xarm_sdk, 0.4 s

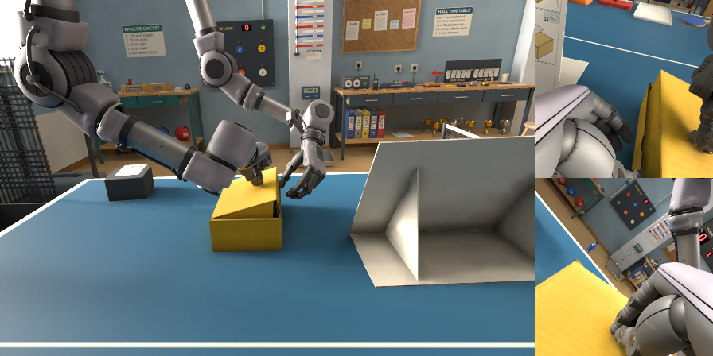R 235 -3 121, 22 39 -89, -14 92 36, 0, tips 14 47 121, 21 51 125, 5 48 124, -12 43 56, -28 40 51. L 312 30 91, -63 -19 -75, -50 84 21, 32, tips 17 -22 125, 22 -69 126, 5 -69 125, -11 -40 66, -27 -38 59. Base. Camera 347 -724 401, -11 93 -35, 99 10 -4
right.set_servo_cartesian([235.4, -3.2, 121.2, 157.9, 15.1, -177.1])
right.set_gripper_position(0)
right.move_thumb(14.0, 47.4, 121.4)
right.move_index(20.8, 51.3, 125.5)
right.move_middle(5.0, 48.3, 123.5)
right.move_ring(-11.8, 42.7, 56.0)
right.move_little(-27.8, 40.3, 51.0)
left.set_servo_cartesian([311.8, 29.9, 91.2, 164.6, -38.5, -139.6])
left.set_gripper_position(279)
left.move_thumb(16.8, -22.5, 125.2)
left.move_index(22.5, -69.3, 125.8)
left.move_middle(5.0, -68.8, 125.2)
left.move_ring(-11.3, -39.7, 65.9)
left.move_little(-27.1, -37.8, 59.2)
base.move(0.0, 0.0, 0.0)

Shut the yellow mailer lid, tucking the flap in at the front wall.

right.set_servo_cartesian([245.4, -3.5, 110.6, 157.9, 6.9, -175.9])
right.move_thumb(20.7, 78.8, 100.9)
right.move_index(18.6, 28.3, 113.2)
right.move_middle(5.0, 31.8, 112.8)
right.move_ring(-11.7, 42.7, 55.3)
right.move_little(-27.5, 40.2, 51.2)
left.set_servo_cartesian([331.1, 38.9, 98.2, 165.9, -37.6, -140.4])
left.set_gripper_position(327)
left.move_thumb(15.8, -19.5, 125.2)
left.move_index(22.5, -71.3, 124.8)
left.move_middle(5.0, -71.8, 125.2)
left.move_ring(-11.3, -39.7, 66.0)
left.move_little(-27.3, -37.7, 58.6)
base.move(0.2, -0.1, 0.0)
